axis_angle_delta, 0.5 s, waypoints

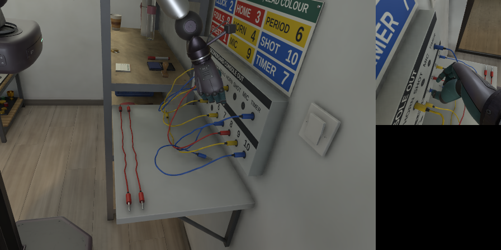R 690 -104 274, 57 40 -71, 0 -87 -49, 12, tips 15 27 125, 15 67 125, 6 43 74, -10 41 66, -22 39 60. Base. Camera 350 -807 607, 28 81 -51, 96 -25 13

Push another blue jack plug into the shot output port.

position: -6.9 0.5 0.4; rotation: -0.77 -0.37 0.53 8.8; gripper: 1.2; thumb: 0.0 0.0 0.0; index: 0.0 0.0 0.0; middle: 0.0 0.0 0.0; ring: 0.0 0.0 0.0; little: 0.1 0.0 -0.1
base: 0.0 0.0 0.0
